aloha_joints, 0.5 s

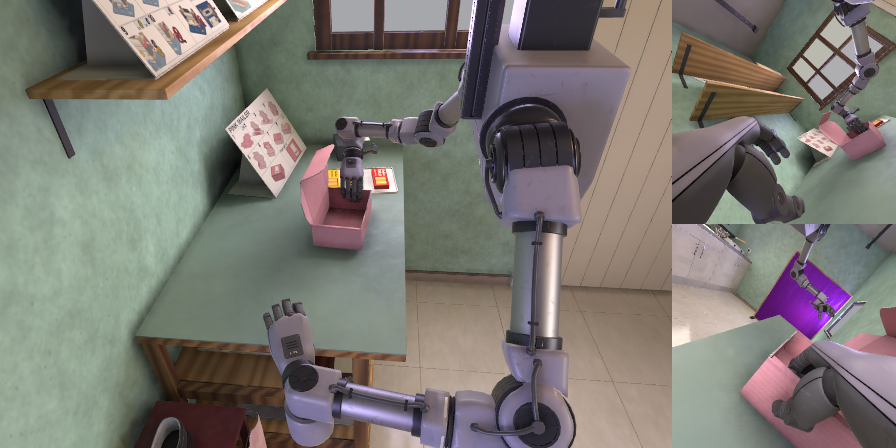R joints 18 40 59 84 -106 -112, 380 -453 846, -3 25 -97, -12 96 25, 7, tips 16 38 124, 22 62 124, 5 58 125, -12 57 121, -30 57 109. L joints -8 43 99 133 -59 -91, 419 242 972, 33 -72 -61, -25 56 -79, 51, tips 15 -14 125, 24 -80 125, 5 -80 125, -14 -81 122, -35 -81 109. Torso joints 532. Base. Camera 214 819 1653, 15 -80 -58, -99 -16 -4
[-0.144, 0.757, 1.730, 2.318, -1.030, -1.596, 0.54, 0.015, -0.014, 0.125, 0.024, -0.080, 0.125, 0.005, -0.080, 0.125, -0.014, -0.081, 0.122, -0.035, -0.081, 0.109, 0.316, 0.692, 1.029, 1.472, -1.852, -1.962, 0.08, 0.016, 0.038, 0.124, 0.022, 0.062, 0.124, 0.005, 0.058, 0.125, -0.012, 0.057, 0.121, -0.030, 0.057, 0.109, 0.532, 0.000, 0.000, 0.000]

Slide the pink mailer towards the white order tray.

[-0.144, 0.757, 1.730, 2.318, -1.031, -1.596, 0.54, 0.015, -0.014, 0.125, 0.024, -0.080, 0.126, 0.005, -0.080, 0.125, -0.014, -0.081, 0.122, -0.035, -0.081, 0.109, 0.314, 0.692, 1.033, 1.470, -1.850, -1.958, 0.16, 0.016, 0.033, 0.124, 0.022, 0.066, 0.124, 0.005, 0.063, 0.125, -0.012, 0.061, 0.121, -0.031, 0.061, 0.109, 0.532, 0.000, 0.000, 0.000]
